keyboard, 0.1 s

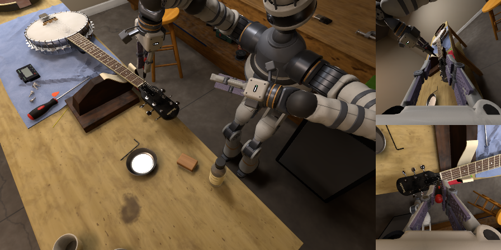R -140 474 581, -24 97 6, -53 -18 83, 13. L 93 454 488, -81 17 56, 47 75 46, 35. Camera 670, 0 81 58, 100 0 0

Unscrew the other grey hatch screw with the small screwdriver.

R> d1 r2 q1 x13
